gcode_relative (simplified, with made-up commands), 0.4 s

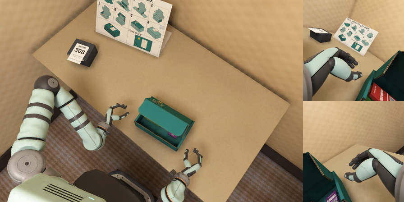R 463 -182 131, 76 56 -34, 59 -81 0, 20, tips 13 23 105, 18 56 106, 4 56 105. L 455 168 131, 78 -52 -34, -55 -83 0, 20, tips 12 -23 105, 18 -55 106, 3 -55 105. Base. Camera 235 -139 1144, 30 21 -93, 56 -83 -1

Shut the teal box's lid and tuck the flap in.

T1 G91 G1 X6.5 Y-1.6 Z21.0 A-1.0 B1.3 C7.5 S26.3
T1 M100 (thumb) -0.2 -4.9 0.0
T1 M100 (index) 0.0 4.0 0.0
T1 M100 (middle) 0.0 4.9 -0.1
T2 G91 G1 X0.2 Y0.7 Z0.7
